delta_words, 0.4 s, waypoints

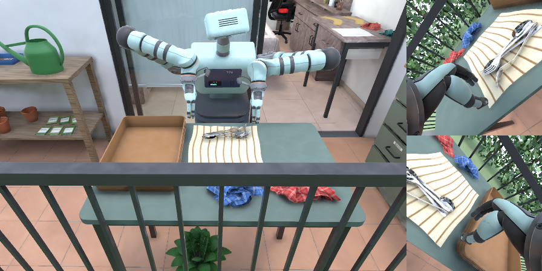R -57 544 908, 0 100 7, -4 7 -100, 44, tips 13 10 105, 17 67 105, 4 67 105. L 201 589 924, -1 100 1, 4 -1 100, 41, tips 13 -11 105, 17 -65 106, 4 -64 105. Base. Camera 1468, -1 59 81, 100 2 0

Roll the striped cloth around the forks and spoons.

R right 14 down 28 away 13 tipnear 2 close 11t500506500i500495500m500494500 L down 12 away 1 tipnear 1 close 15t500490500i500507500m500505500 B500500500
